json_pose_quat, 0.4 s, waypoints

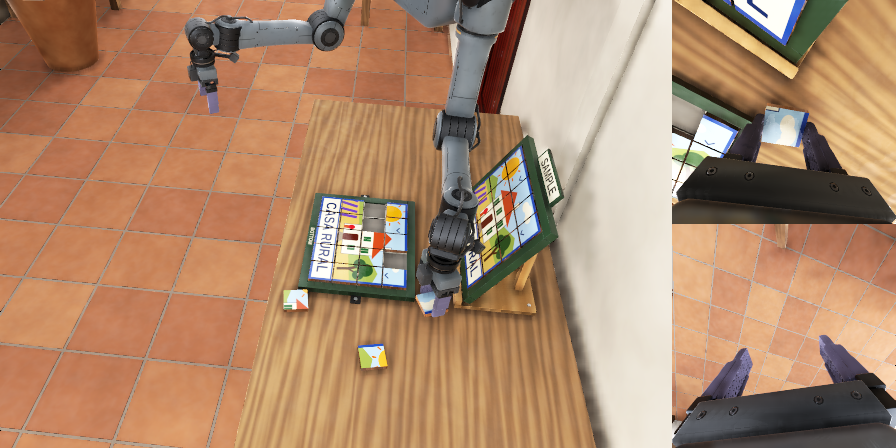R 540 -292 942, 0 0 -100, 0 100 0, 94. L 284 584 893, 0 0 -100, 14 99 0, 54. Base. Camera 817 1173 1873, -31 -64 -71, -91 41 3
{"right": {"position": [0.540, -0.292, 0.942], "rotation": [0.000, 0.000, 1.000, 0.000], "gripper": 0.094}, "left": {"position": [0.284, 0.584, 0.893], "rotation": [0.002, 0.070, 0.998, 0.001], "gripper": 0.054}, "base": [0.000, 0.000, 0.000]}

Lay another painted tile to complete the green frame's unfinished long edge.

{"right": {"position": [0.540, -0.293, 0.942]}, "left": {"position": [0.287, 0.489, 0.900], "rotation": [0.001, -0.285, 0.959, -0.001], "gripper": 0.044}}
